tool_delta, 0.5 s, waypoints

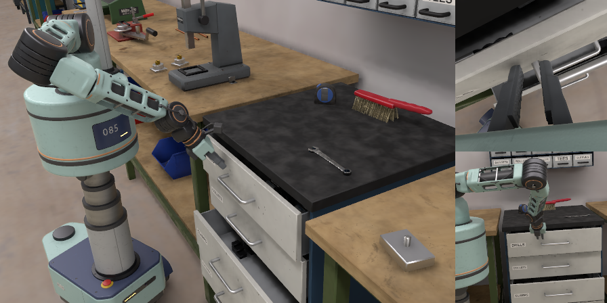R -50 678 1233, 60 79 12, 20 0 -98, 19. Camera 773, -3 45 89, 100 6 0

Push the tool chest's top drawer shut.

R515494511500500500501
